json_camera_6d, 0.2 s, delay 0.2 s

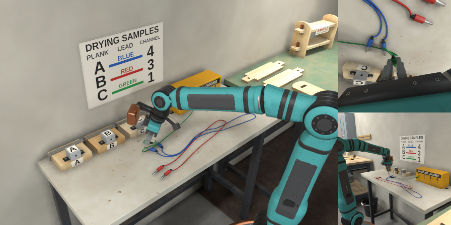R -87 116 1357, -33 76 56, -17 53 -83, 12. Camera 919, 1 -84 -55
{"arm": {"position": [-0.087, 0.116, 1.357], "rotation": [0.929, 0.367, 0.042, -0.172, 0.532, -0.829], "gripper": 0.012}}

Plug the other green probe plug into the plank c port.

{"arm": {"position": [-0.068, 0.092, 1.388], "rotation": [0.813, 0.538, -0.220, -0.505, 0.466, -0.727], "gripper": 0.000}}
